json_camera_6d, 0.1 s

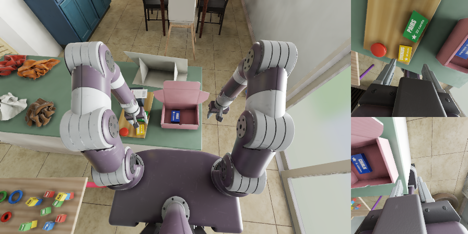R 219 -5 800, -8 46 88, 100 8 4, 40. L -212 28 801, 1 47 88, 99 -12 6, 71. Base. Head 3 62. Camera 844, 0 -47 -88
{"right": {"position": [0.219, -0.005, 0.800], "rotation": [0.049, -0.884, 0.465, 0.996, 0.078, 0.044], "gripper": 0.040}, "left": {"position": [-0.212, 0.028, 0.801], "rotation": [-0.137, -0.875, 0.464, 0.991, -0.125, 0.057], "gripper": 0.071}, "base": [0.000, 0.000, 0.000], "head": [0.051, 1.081]}

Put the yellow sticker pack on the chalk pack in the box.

{"right": {"position": [0.219, -0.005, 0.800], "rotation": [0.049, -0.884, 0.465, 0.996, 0.078, 0.043], "gripper": 0.040}, "left": {"position": [-0.227, 0.033, 0.799], "rotation": [-0.154, -0.872, 0.465, 0.988, -0.135, 0.074], "gripper": 0.071}, "base": [0.000, 0.000, 0.000], "head": [0.051, 1.081]}
